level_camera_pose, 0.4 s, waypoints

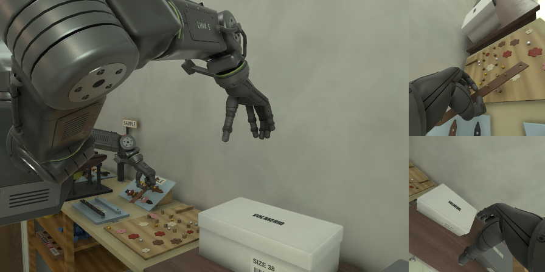R 78 76 614, 0 100 0, 73 0 68, 81, tips 13 -10 103, 18 89 104, 3 90 105, -11 90 102, -24 88 86. L -228 383 1216, 0 100 -1, -95 0 32, 6, tips 15 -25 90, 15 -51 92, 5 -37 56, -8 -35 50, -18 -34 45. Base. Camera 494, 0 13 99, 100 -2 0
R520519403500600500573500568081t500500500i500500500m500500500r500500500l500500500 L443596554500600499405500532006t500500500i500500500m500500500r500500500l500500500 B500500500

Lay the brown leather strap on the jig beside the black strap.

L419596554501600499431501573000t501497499i501504499
